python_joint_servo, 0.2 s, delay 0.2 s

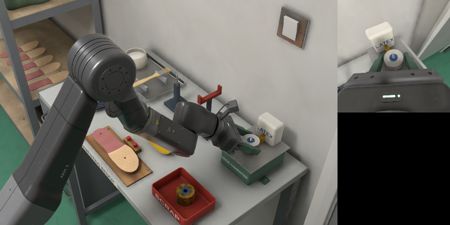R joints 31 48 92 -122 23 -41, 632 -390 100, 48 -67 -57, -82 -58 0, 59. Torso joints 444. Base. Camera -232 -529 953, 69 31 -66, 41 -91 -1
arm.servo_j([0.542, 0.835, 1.605, -2.137, 0.402, -0.722])
arm.gripper.move(0.059)
torso.move(0.444)
base.move(0.000, 0.000, 0.000)

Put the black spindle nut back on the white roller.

arm.servo_j([0.535, 0.812, 1.625, -2.114, 0.405, -0.738])
arm.gripper.move(0.062)
